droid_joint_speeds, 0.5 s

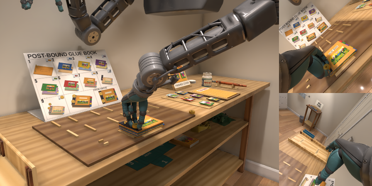R joints 33 23 -14 126 23 -114 26, 506 -214 432, 0 0 -100, 100 0 0, 96, tips 15 -12 123, 21 106 124, 4 106 125, -13 107 122. L joints 52 44 -95 93 98 -41 -71, 381 109 51, 0 0 -100, 23 97 0, 18, tips 16 -30 124, 24 -63 125, 6 -63 125, -10 -43 56. Torso joints 594. Base. Camera 883 596 333, -71 -67 -24, -69 73 0

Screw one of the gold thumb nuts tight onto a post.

[0.00, 0.00, 0.00, 0.00, 0.00, 0.00, 0.00, 0.00, 0.000, 0.000, 0.000, 0.000, 0.000, 0.000, 0.000, 0.000, 0.000, 0.000, 0.000, 0.000, 0.20, -0.57, -0.12, -0.57, 0.07, -1.15, -1.53, 0.97, 0.000, 0.000, 0.000, 0.000, 0.000, 0.000, 0.000, 0.000, 0.000, 0.000, 0.000, 0.000, -0.002, 0.000, 0.000, 0.000]
